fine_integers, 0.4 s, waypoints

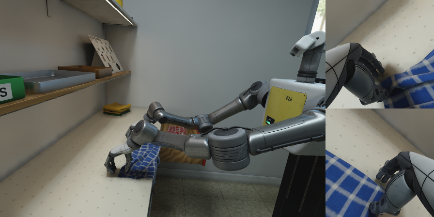R 779 -265 826, 1 0 -100, 100 -3 1, 54, tips 13 16 134, 25 86 136, 6 86 135, -12 86 132. L 820 24 825, 1 0 -100, -99 14 -1, 36, tips 14 -25 134, 25 -77 135, 6 -77 135, -11 -78 131. Base. Camera 681 741 1313, -5 -96 -26, -100 3 7
77941,-26465,82572,22534,21768,174,5371,1285,1587,13442,2468,8569,13552,642,8587,13534,-1166,8628,13154,81996,2374,82522,-20592,23681,-65,3599,1433,-2467,13394,2503,-7695,13530,621,-7677,13500,-1145,-7771,13113,0,0,0

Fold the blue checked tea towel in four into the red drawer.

77919,-26464,81891,22528,21753,202,5373,1295,1564,13442,2465,8515,13553,637,8605,13530,-1161,8575,13155,81964,2402,81780,-20588,23657,-91,3600,1447,-2456,13394,2501,-7699,13528,623,-7706,13505,-1148,-7720,13115,4,-2,-5
